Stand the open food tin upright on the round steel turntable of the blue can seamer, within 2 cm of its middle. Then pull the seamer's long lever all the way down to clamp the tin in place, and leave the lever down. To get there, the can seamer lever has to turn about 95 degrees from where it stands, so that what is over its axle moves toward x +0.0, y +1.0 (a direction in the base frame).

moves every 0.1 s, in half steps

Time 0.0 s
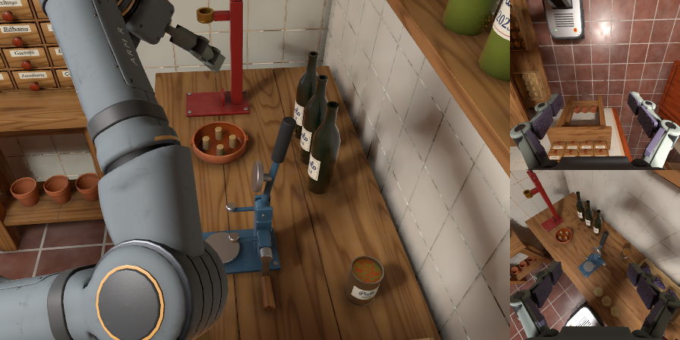C545 R477584391540575553580499440106e481585298 L265629371500600500401500489106e258554291

R499498496 L499498496
R502498499
R513500512503502503500
R535504536509506507500
R563512563513512512500
R599528588517518517500
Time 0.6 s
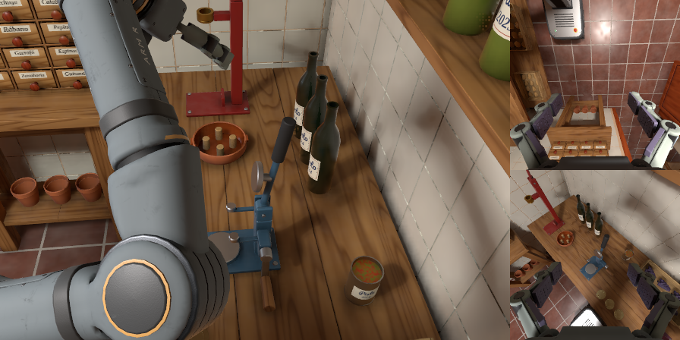C545 R481585396539575554579504438106e482586301 L265629370500600500401500489106e257554291

R636550606520526518500
R672584611522534517500
R705626600518542514500
R729672574513548510500e514602574
R740716537504552505500e507610566
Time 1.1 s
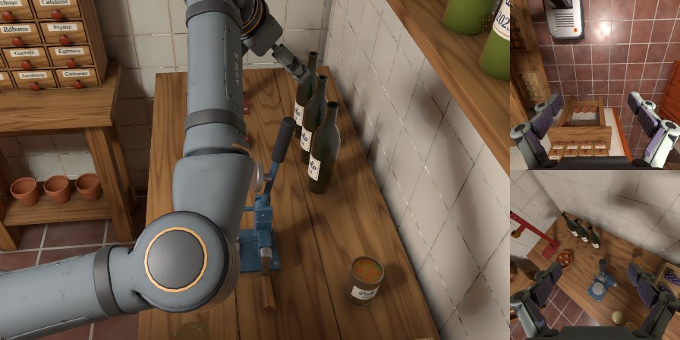C545 R516603417542573554561521424106e485598314 L265629371500600500401500489106e257554291

R736748494495554498500e500612554
R718764449486552491500e496608540
R690760410478546487500e492602529
R655738386474540484500
R619700381473532487500
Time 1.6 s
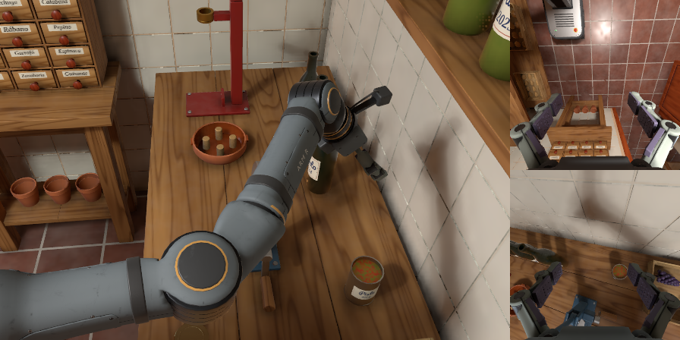C545 R559654409558576530533512406106e484619322 L265628371500600500401500489106e257555291

R582652393478522487500
R548598421484514491500 L497500497
R522550453
hold
R500504489
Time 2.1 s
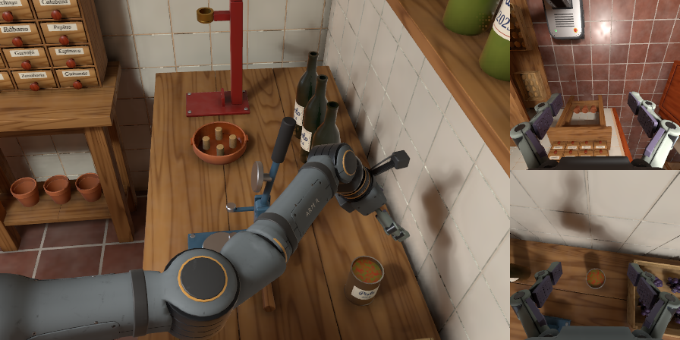C545 R570675395565575516524500403106e483626321 L265628371500600500401500489106e257554291

hold
hold
hold
hold
hold
R497502497e499512503 L497506497e501506502
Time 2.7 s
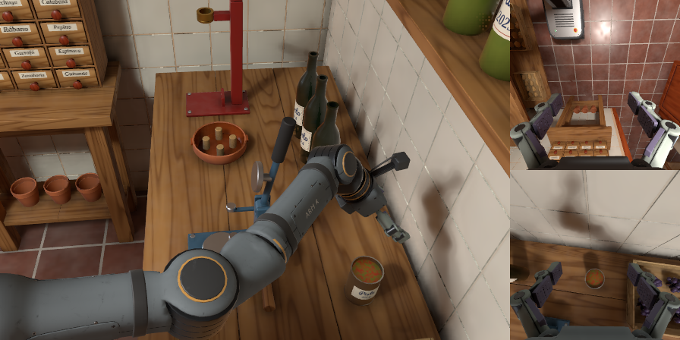C545 R570675394565575516523500403106e483627321 L265629371500600500401500489106e258554291

R497516497e499524503 L497518497e501518502
R497532497e499540503 L497536497e501534502
R497548497e499552503 L499550496e499548503
R499562496e497564503 L499564496e495556504
R499560496e497564503 L499562496e497556503
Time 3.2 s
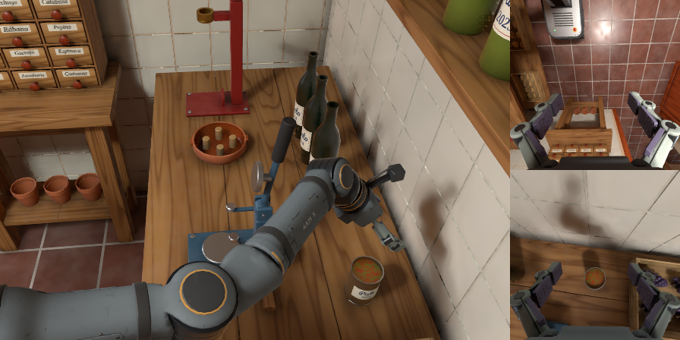C545 R570684394565575516523500403106e483634322 L265638371500600500401500489106e257561291

R497556497e499560503 L499560496e499556503
R497554497e499560503 L497558497e501556502
R496554495e498560501 L497556497e501556504
R496554495e499560503 L497556497e503554503
R497552497e498558501 L497552497e503554503
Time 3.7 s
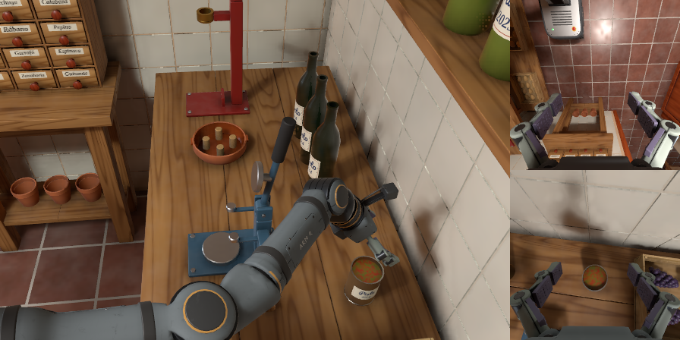C545 R570696394565575515523500403106e483646322 L265650371500600500401500489106e256573292

R497552497e499558503 L499554496e503554501
R499552496e499558503 L499554496e503554501
R499552496e499558503 L499554496e503554501
R499552496e499558503 L497554497e501554504
R497546497e500554500 L497550497e503552503
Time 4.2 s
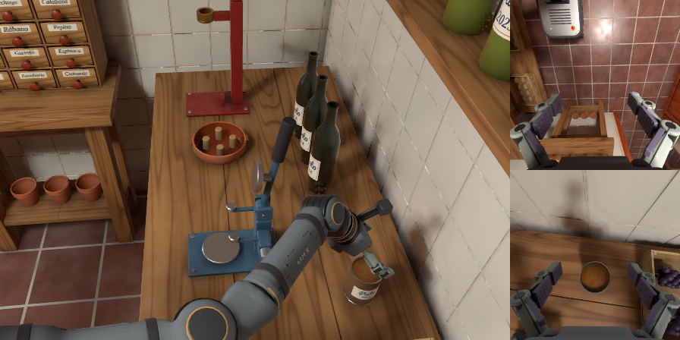C545 R570707394565575516523500403106e483658322 L265661371500600500401500489106e257584291

R497536497e502546499 L497540497e509546501
R497520497 Le509530501
L499510496
hold
hold
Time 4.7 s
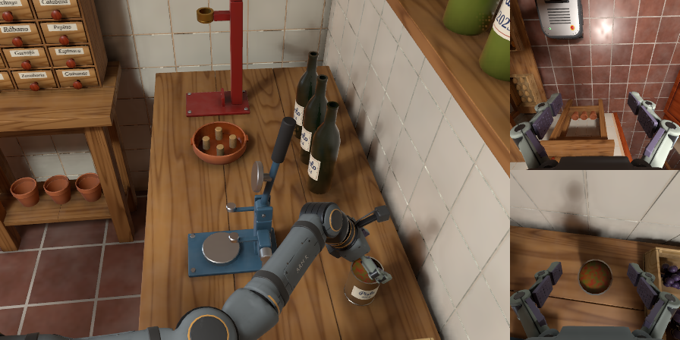C545 R570711394565575516523500403106e483663321 L265665370500600500401500489106e257590291

hold
R496518495
R496542495500502500500
R495568493
R494582496499502503500
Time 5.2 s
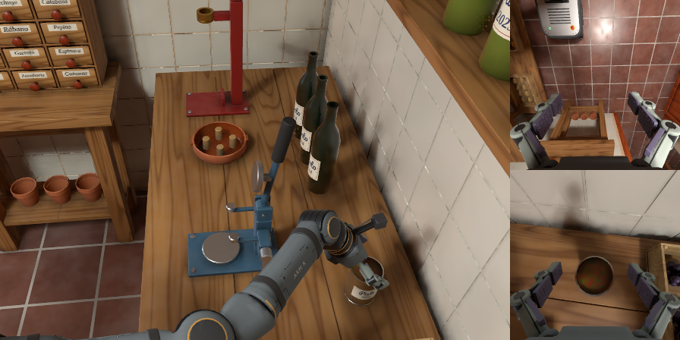C545 R570718394565575515523500403106e482667322 L265665370500600500401500489106e257590291

R494584496
R493576498 L497500499
R495560498
R495544498
R497526497
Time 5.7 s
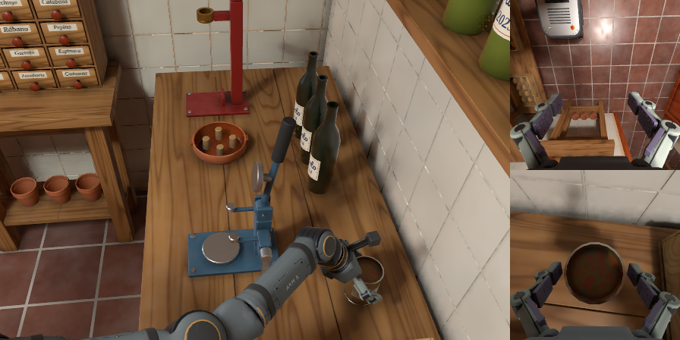C545 R570732394564576514522500402106e478675327 L265665371500600500401500489106e257590291

hold
hold
R497498499502500499460
R497498499502500499460
R497498499500500500460
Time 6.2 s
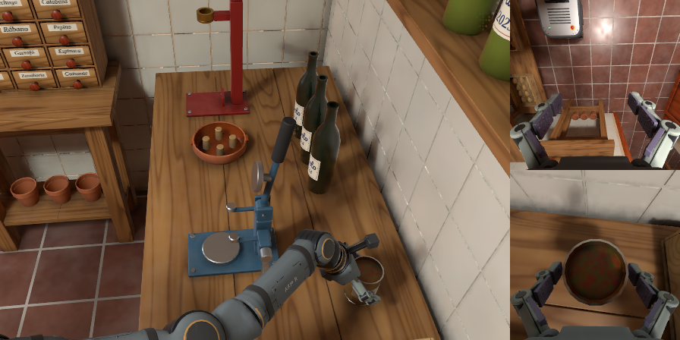C545 R570733394564575515522500402101e477676328 L265665371500600500401500489106e257590291

R499498496500500500460
R499498496500500500460
R497496497500500500460
R497496497500500500460
R497496497500500500490
R497496497500500500490
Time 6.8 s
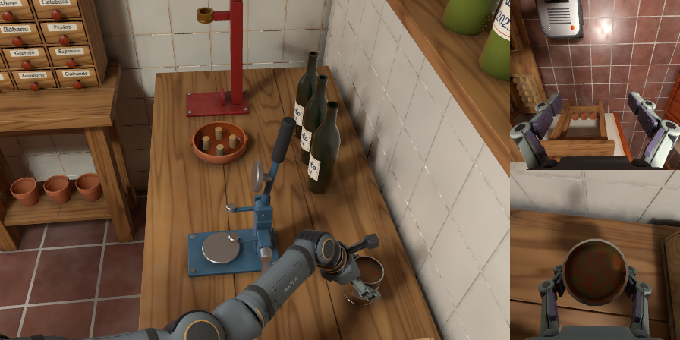C545 R570734394564575514522500402073e477676328 L265665371500600500401500489106e257590291

R497496497500500500490
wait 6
R496492495
hold
R496492495
R496492495
hold
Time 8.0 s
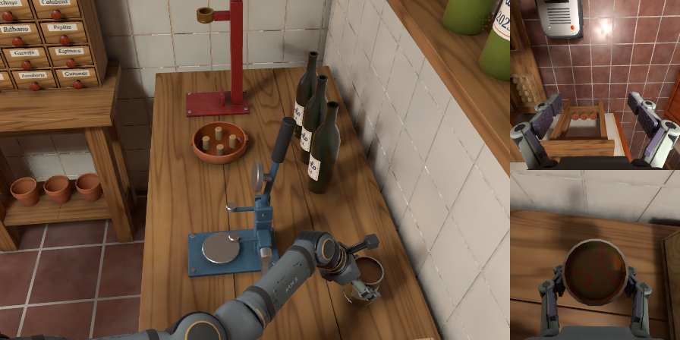C545 R570734393564576514522500402073e478676327 L265665371500600500401500489106e257590291

hold
hold
R497492497
R497488497 L497494497
R497478497e500486500 L497486497e503484501
R497466497e498474501 L496472495e503472501
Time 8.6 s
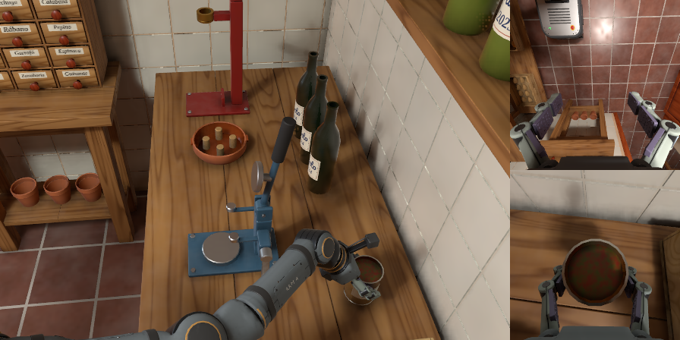C545 R569732394564576514522500402073e478675326 L265664371500600500401500489106e258590291

R497454497e499460503 L496460495e501458502
R496442495e502450499 L496450495e503448503
R496430495e502442495 L497438497e507440502
R496426495e504438494 L497434497e510436503
R497430497e502440499 L499436496e507438502
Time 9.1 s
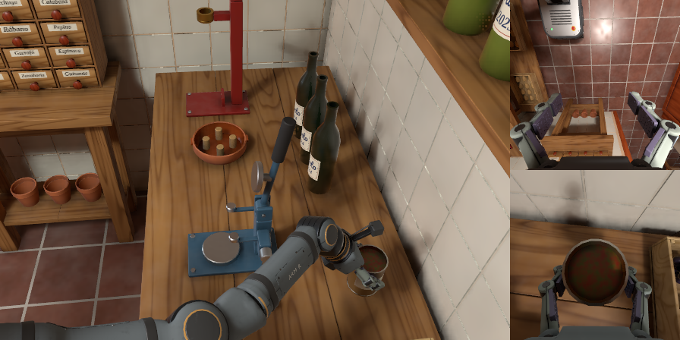C545 R569721393564576514522500402073e479665326 L265652371500600500401500489106e258580291

R497436497e500444500 L499442496e503440503
R497438497e499446503 L497444497e503442503
R497438497e500446500 L497444497e503442503
R497438497e498446501 L496446495e503444503
R497438497e500446500 L496444495e503444503
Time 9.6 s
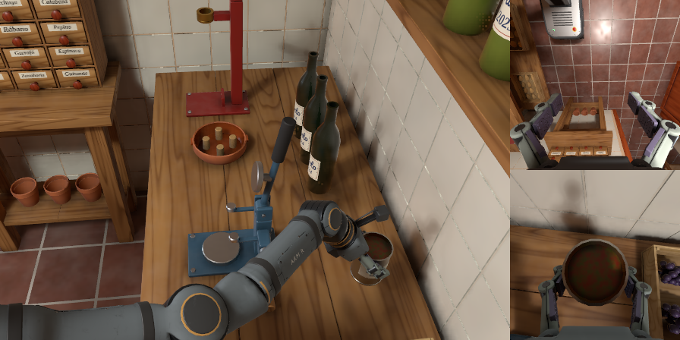C545 R569709394564576514522500402073e479654326 L265641371500600500401500489106e258569291

R496440495e500448500 L496446495e503444503
R496442495e498448501 L497446497e501444504
R496440495e499446503 L497446497e501442504
R497438497e499444503 L497444497e501442504
R495436498e499444503 L496444495e503442503
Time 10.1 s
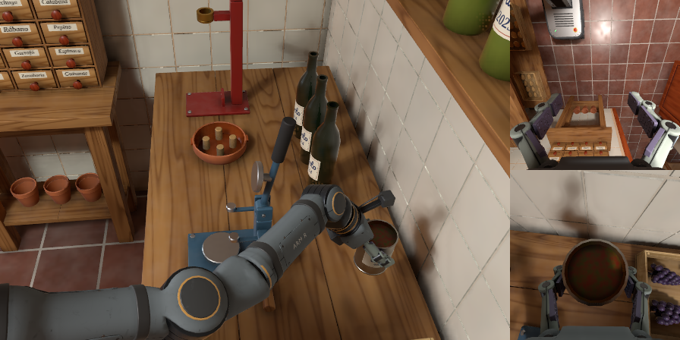C545 R570698393564576514522500402073e479643325 L265630371500600500401500489106e258558291

R495440498e499446503 L496446495e501444504
R497438497e498446501 L496444495e503442503
R496438495e499446503 L497444497e503442503
R496438495e498446501 L497444497e503442503
R496440495e499446503 L497446497e503442503
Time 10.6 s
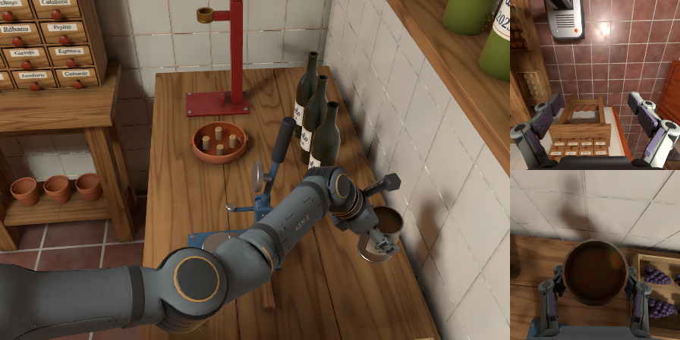C545 R569687393564576514522500402073e479631325 L265619371500600500401500489106e258547291

R497438497e499446503 L496446495e503442503
R497440497e499448503 L496446495e501444504
R497442497e497450503 L496450495e501446504
R496452495e496454506 L496456495e498448505
R494462496e494464507 L496468495e496458506
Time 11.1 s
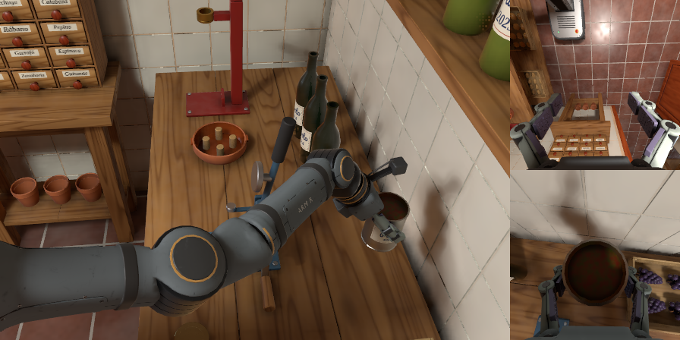C545 R570677393564576514522500402073e479621326 L265609371500600500401500489106e258536291

hold
L497492497
R497490497 L497496497
hold
hold
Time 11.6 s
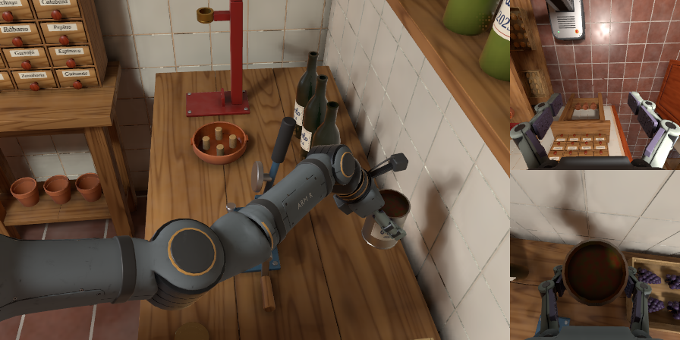C545 R570675394564576514522500402073e478618326 L265607371500600500401500489106e257533291

hold
hold
R480500497499504498500
R463508499499508498500
R432522501500516500500
R408534502500522500500
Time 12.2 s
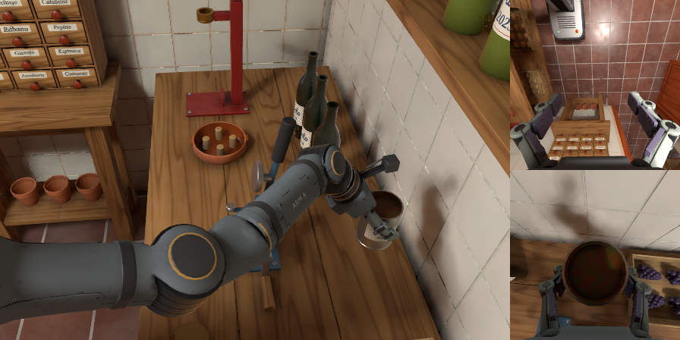C545 R565677394565575512518499402073e478619324 L265607371500600500401500489106e257533291

R387542501500526500500
R373546500500526500500
R367540496500524500500
R363536489501522502500
R361528486501518502500
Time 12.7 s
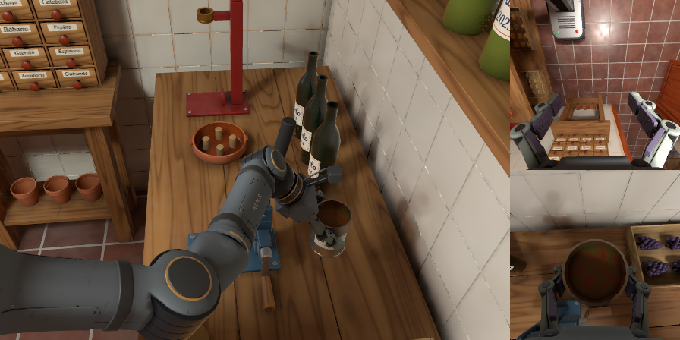C545 R541687395566575501502500400073e476626319 L265607371500600500401500489106e257533291

R360522482501516502500
R359516480500514500500
R357514481500512500500
R357512485
R357514492
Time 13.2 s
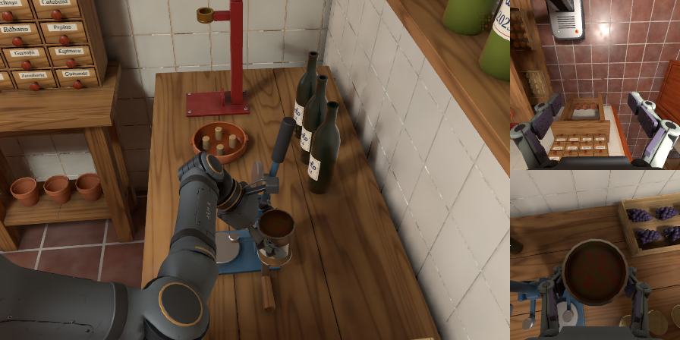C545 R513692392566575496493500400073e472634314 L265607371500600500401500489106e258533291

R358516500
R360522510500498500500
R365530523500494500500
R373540539500490500500
R395550556501486502500
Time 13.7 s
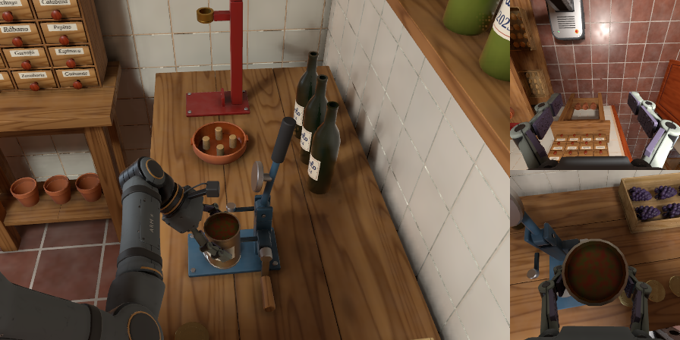C545 R486698395567575497495500400073e455651316 L265607371500600500401500489106e258533291

R420560570501482502500
R454568580501480502500
R483574584502480499500
R505566573502482499500
R512552558503486501500
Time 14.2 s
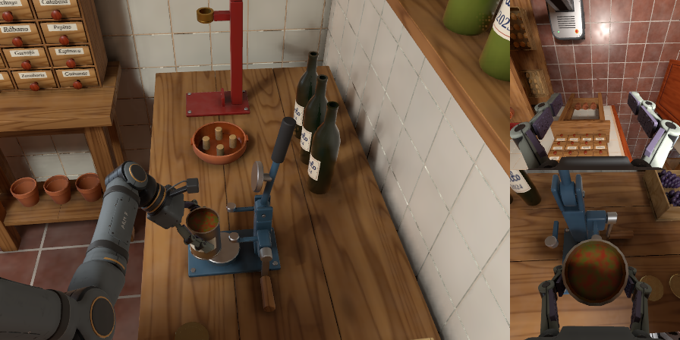C545 R477713410567574503506499400073e437657328 L265607371500600500401500489106e257533291

R511528532
hold
R503500501
hold
R501496497
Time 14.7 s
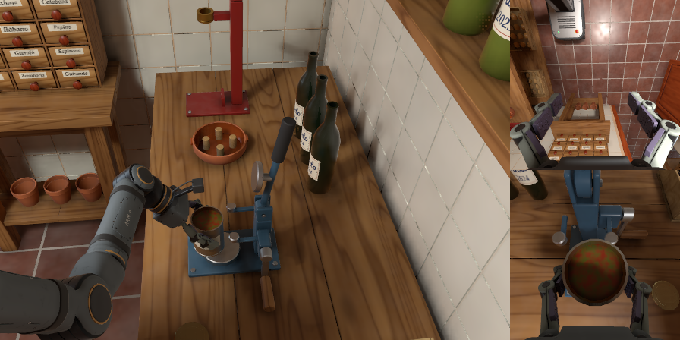C545 R478717415566575507510500401073e436657331 L265607371500600500401500489106e257533291

hold
R504502505500498500500
R511514513
R518524519500496500500
R521528520
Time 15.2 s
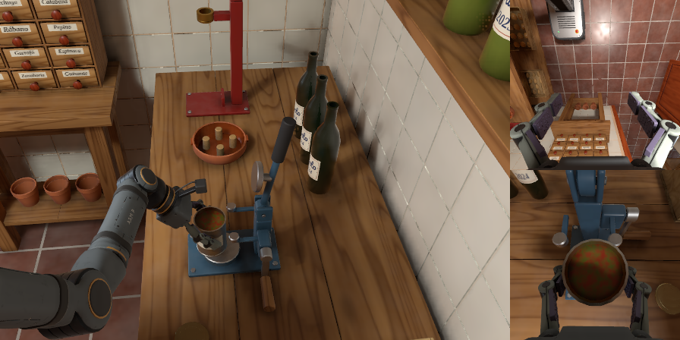C545 R480719417566575507511500401073e435655334 L265607371500600500401500489106e257533291

R522528517
R520526514502498499500
R516520509
R512516504
R509508501500498500500
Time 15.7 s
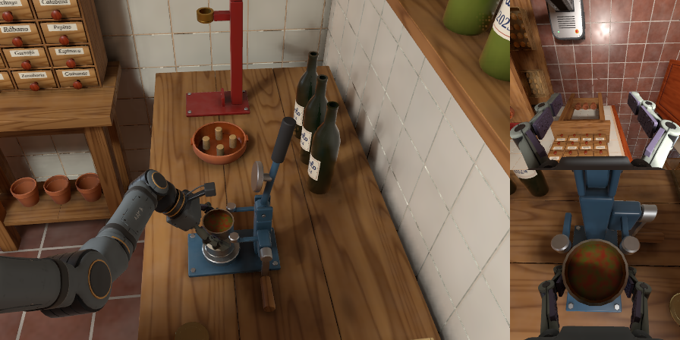C545 R484725420566575508512500401073e434653340 L265607371500600500401500489106e257533291

hold
R502498499500500500527
hold
hold
hold
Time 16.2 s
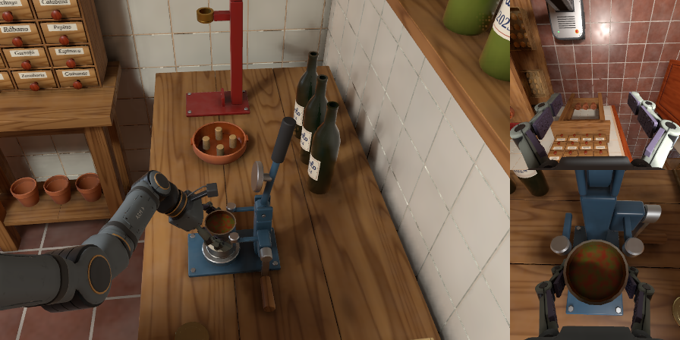C545 R485726420566575508512500401082e434652342 L265607371500600500401500489106e257533291

hold
hold
hold
hold
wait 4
R503500497
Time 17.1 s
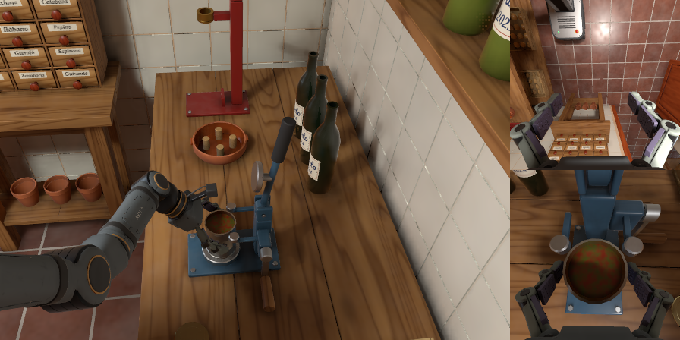C545 R485726420566575508512500401100e434652342 L265607371500600500401500489106e257533291

hold
hold
hold
hold
R485482495
R467468493
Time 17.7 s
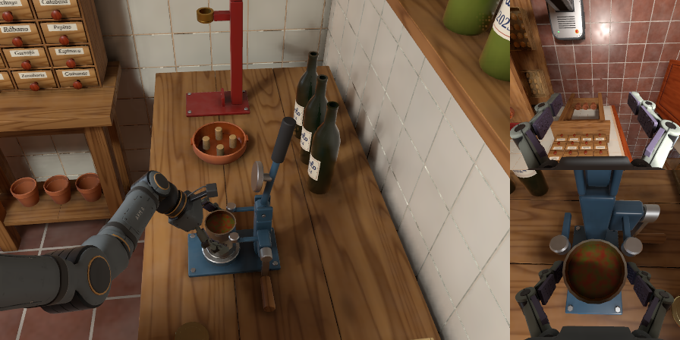C545 R484725420566575508512500401100e434652341 L265607371500600500401500489106e257533291

R440456489499500498500
R425448484497500499500
R433438483497502499500
R457424489497504499500
R494402496497506499500
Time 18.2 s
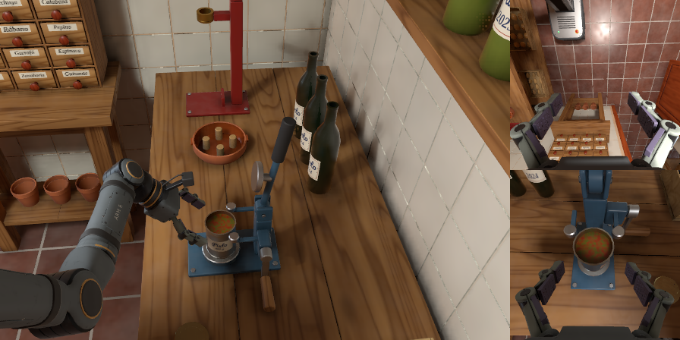C545 R473714418566574507512499401100e432657334 L265607371500600500401500489106e258533291

R524384506497506499460
R547370510497506499460
R558364512497504499460
R565362511497504499460
R566362511
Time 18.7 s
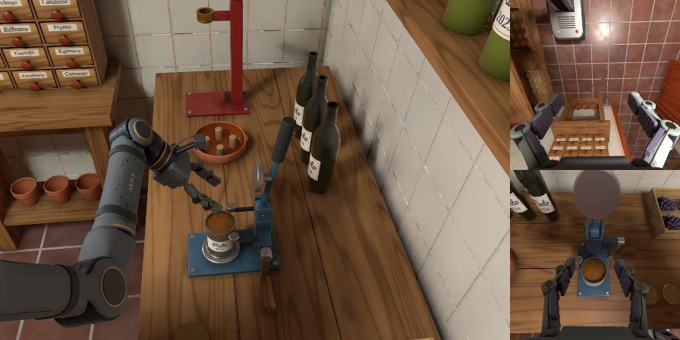C545 R482688420567574504509497400061e441652336 L265607371500600500401500489106e257533291

R568362510500504500500
R571364511500504500500
R575366509
R576368507500504500500
R579374504502504499500
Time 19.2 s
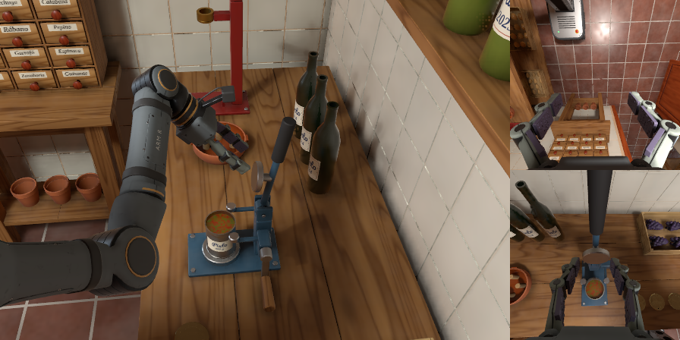C545 R497661423567574503507497400054e453641342 L265607371500600500401500489106e257533291

R580384501
R577412500
R568442499503500501500
R546470497
hold
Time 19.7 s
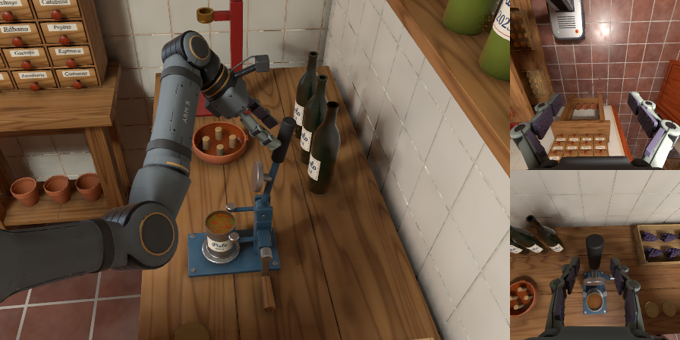C545 R510647423566575503506499400054e460630345 L265607371500600500401500489106e257533291

R507494497
hold
hold
hold
R508508499
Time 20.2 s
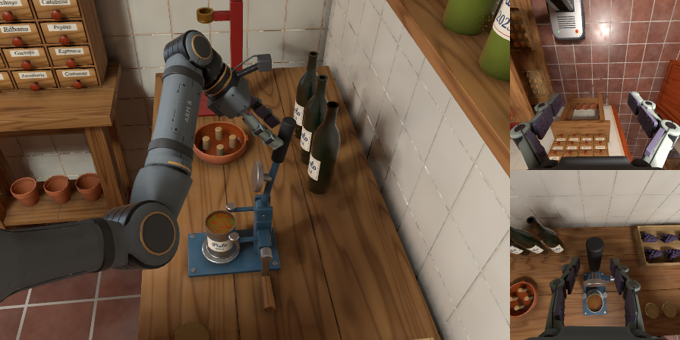C545 R511647423566575503506499400054e461630345 L265607371500600500401500489106e257533291

R519518499
R523524499
R522520500
R514512499
hold
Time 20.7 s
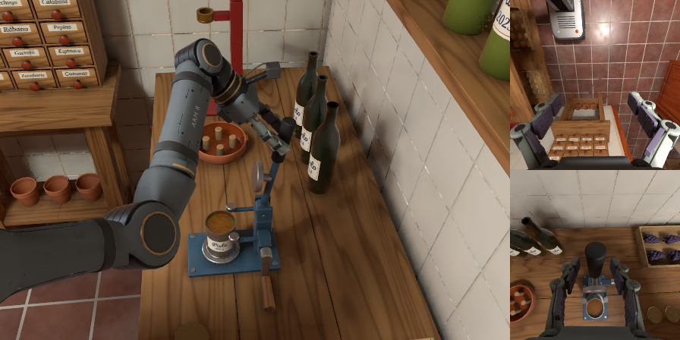C545 R515651424566575503506499400054e461630345 L265607371500600500401500489106e257533291

hold
R499498496501500497467
hold
hold
R499498496500500500500
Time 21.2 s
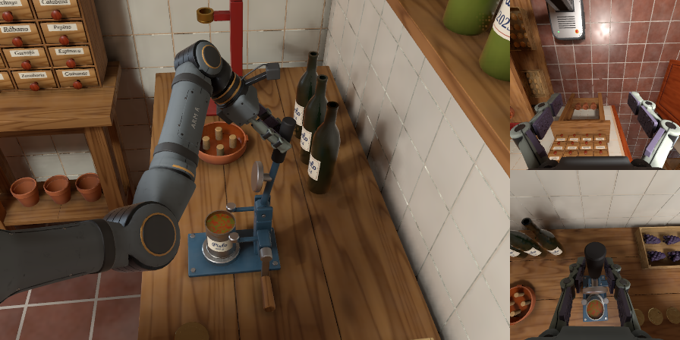C545 R515651424567574503506499400028e461630345 L265607371500600500401500489106e257533291

hold
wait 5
R497498497
R485496495501500497500
R469494493500500496500
R443494490503500492500
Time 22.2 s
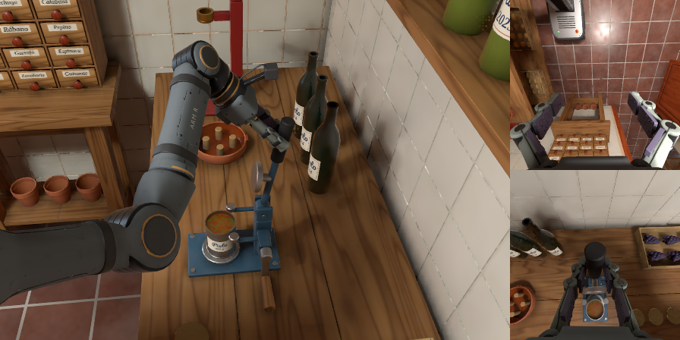C545 R514651423568573503505499400028e461631344 L266607371500600500401500489106e257533291

R418496487503500490500
R393502484505498485500
R377512482504498483500
R370528480506498483500
R370540480506500483500
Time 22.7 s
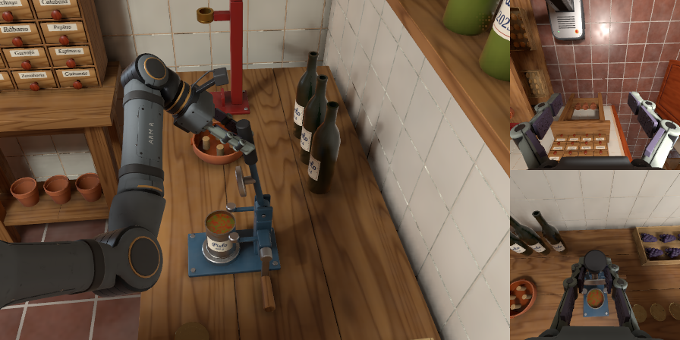C545 R494652421577564505506501400028e453642341 L265607371500600500401500489106e258533291

R372556481506500483500
R379568481504498483500
R386582482504498483500
R397592484504498483500
R406602485504498483500
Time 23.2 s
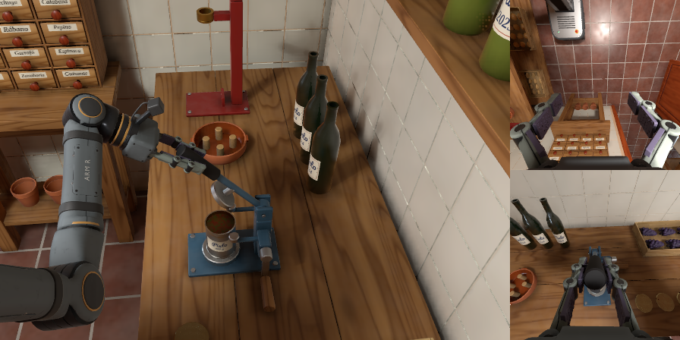C545 R470666418585553508507504400028e430656336 L265607371500600500401500489106e258533291

R418612487503496481500
R431618488503496481500
R443620490502496484500
R456614492503496486500
R469608493502496489500
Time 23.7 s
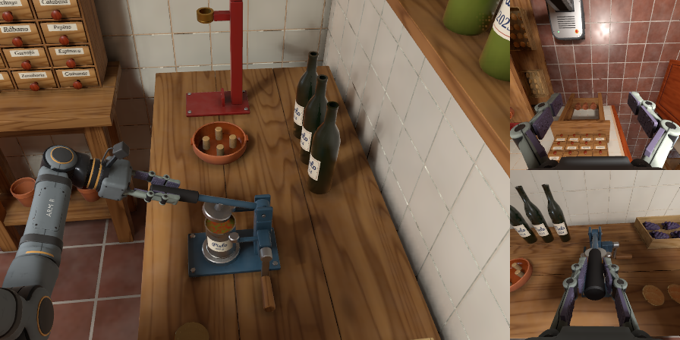C545 R457688417591541511509506401028e413661330 L264607370500600500401500489106e258533291

R479592495501496491500
R488578496500496494500
R492560497500498496500
R495546498499498496500
R495528498
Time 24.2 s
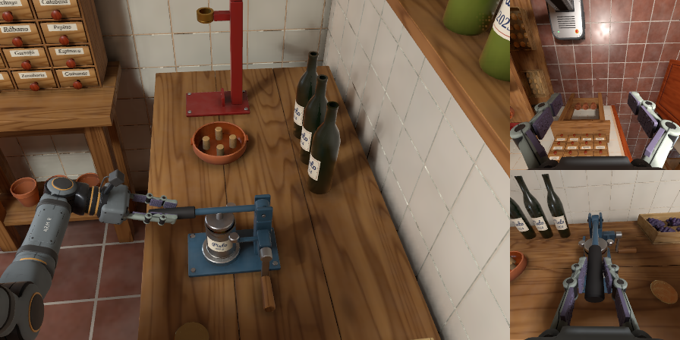C545 R455703416593533513511506401027e409660332 L265607371500600500401500489106e258533291

R497522497499498503540
R497518499497502503540
R499516498497502503540
R499512498497502503540
R501498497501500502536
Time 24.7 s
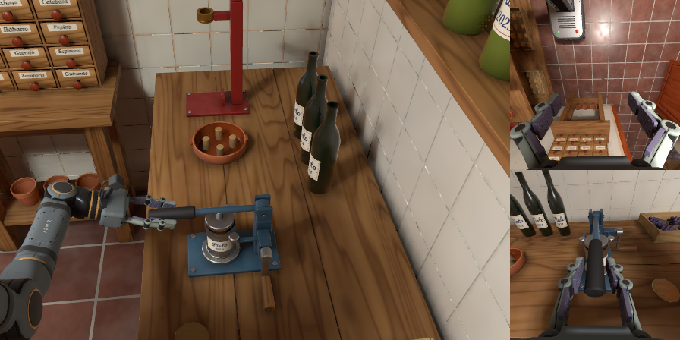C545 R454706417593534513512505401045e409660332 L265607371500600500401500488106e258533291

hold
hold
hold
R502500499
R503500501
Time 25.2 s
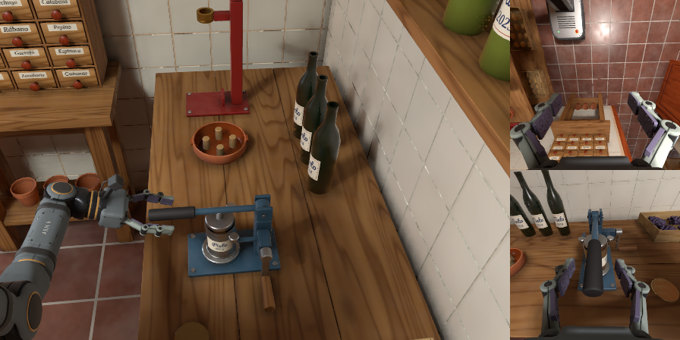C545 R454705416593534513512506401070e409660332 L265607370500600500401500489106e258533291

hold
hold
hold
hold
R494478496498500507536
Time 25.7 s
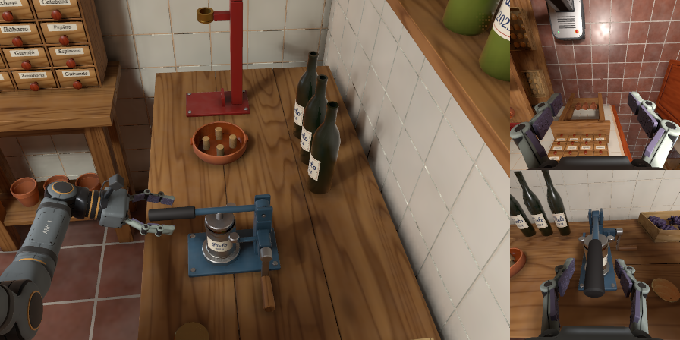C545 R454705416593534513512506401070e409660332 L265607371500600500401500489106e258533291

R488458496497500514500
R483426496496500523500
R481404495496500527500
R484390493496500529500
R490388495498502527500
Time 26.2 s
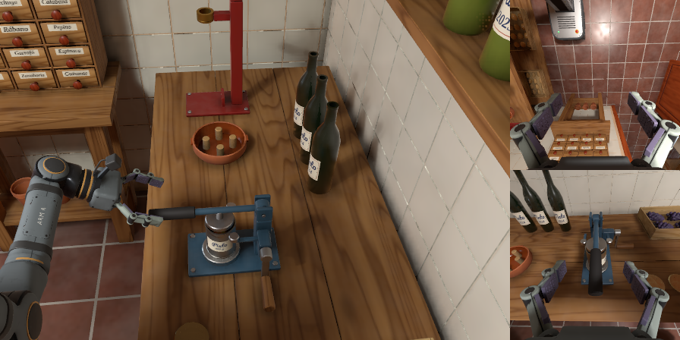C545 R450692416587548513512505401102e410662328 L265607371500600500401500489106e258533291

R496404495497502520500
R501426497498502516500
R502454499497500510500
R502476499
hold
